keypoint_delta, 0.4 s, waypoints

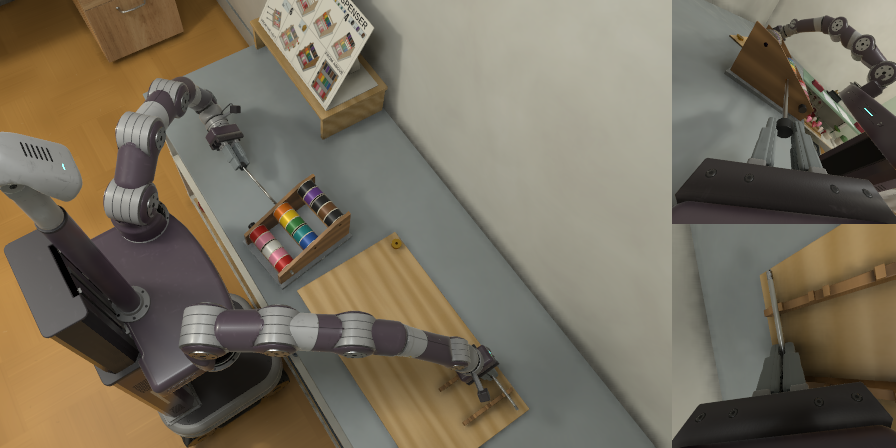R 440 1517 304, 58 81 -4, -73 50 -47, 7. L -245 1460 898, 53 21 -83, -67 -51 -55, 23. Base. Camera 1548, 2 90 43, 100 -2 0

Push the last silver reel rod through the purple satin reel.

R500500500495504496505498503 L571499417515511513484488488
